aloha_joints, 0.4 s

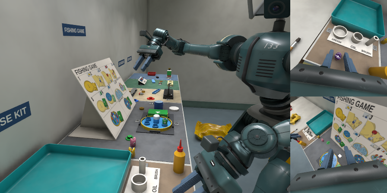R joints 93 67 -78 113 -96 58 18, 533 -225 243, 62 38 -68, 53 -85 0, 35. L joints 96 60 -122 99 -135 25 57, 588 301 32, 71 -19 -68, -26 -96 -1, 33. Torso joints 310. Base. Camera 770 595 374, -29 -91 -30, -95 30 1
[1.678, 1.053, -2.133, 1.731, -2.358, 0.433, 0.995, 0.30, 1.620, 1.161, -1.358, 1.970, -1.683, 1.012, 0.312, 0.32, 0.310, 0.000, 0.000, 0.000]

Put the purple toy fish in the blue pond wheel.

[1.677, 1.054, -2.131, 1.732, -2.361, 0.434, 0.997, 0.09, 1.620, 1.162, -1.358, 1.970, -1.683, 1.011, 0.312, 0.32, 0.310, 0.000, 0.000, -0.001]
